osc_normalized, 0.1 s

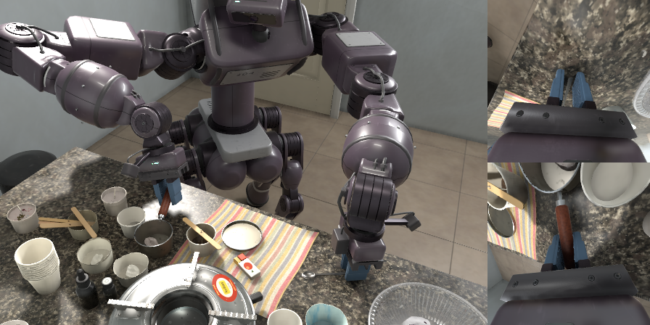R 660 -333 35, 42 6 -91, -45 -85 -27, 18. L 940 -37 12, 1 0 -100, 97 -22 1, 18. Camera 1364 -397 631, -77 25 -59, 31 95 0

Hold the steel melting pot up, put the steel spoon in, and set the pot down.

[0.000, 0.000, 0.000, 0.000, 0.000, 0.000, 1.00, 0.000, 0.000, 0.000, 0.000, 0.000, 0.000, 0.98]
